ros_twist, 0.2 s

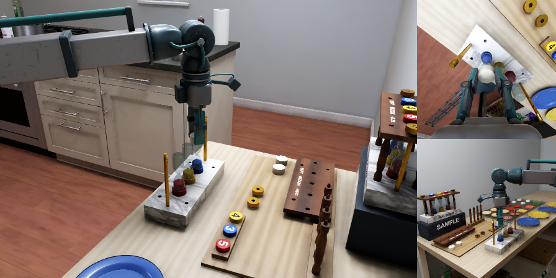R 598 458 137, 0 1 -100, 71 -70 -1, 32. Base. Camera 936 -220 488, -37 82 -43, 91 42 1

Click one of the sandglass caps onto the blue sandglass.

twist: {linear: {x: 0.000, y: 0.000, z: 0.000}, angular: {x: 0.00, y: 0.00, z: 0.00}}
gripper: {position: 0.043}
cmd_vel: {linear: {x: 0.000, y: 0.000}, angular: {z: 0.00}}
